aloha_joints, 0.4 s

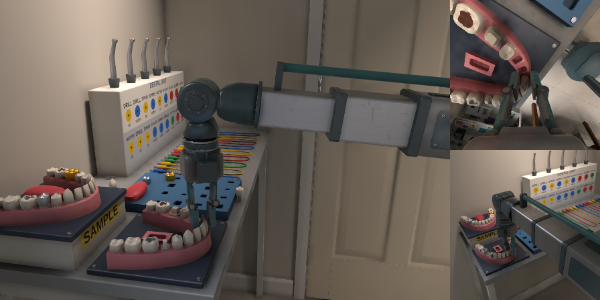R joints -5 95 101 102 0 -95 65, 708 57 907, 0 1 -100, -86 -50 0, 20. Torso joints 584. Base. Camera 538 674 1241, 19 -94 -30, -98 -20 -1
[-0.084, 1.662, 0.101, 0.102, 0.007, -1.660, 1.129, 0.20, 0.584, 0.000, 0.000, 0.000]

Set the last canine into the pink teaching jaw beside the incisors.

[-0.082, 1.704, 0.104, 0.104, 0.007, -1.702, 1.131, 0.20, 0.584, 0.000, 0.000, 0.000]
